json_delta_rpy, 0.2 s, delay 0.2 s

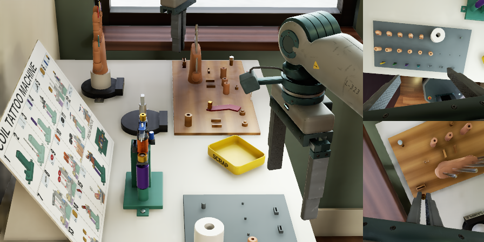R 500 -647 71, 0 0 -100, 68 73 0, 11. L 527 195 178, 0 0 -100, 0 -100 0, 128. Base. Camera 914 925 767, -23 -83 -50, -97 25 1

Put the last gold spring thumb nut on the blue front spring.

{"right": {"position": {"x": 15.3, "y": 36.5, "z": 10.6}, "rotation": {"roll": 0.0, "pitch": 0.0, "yaw": -5.2}, "grip": 0.00}}
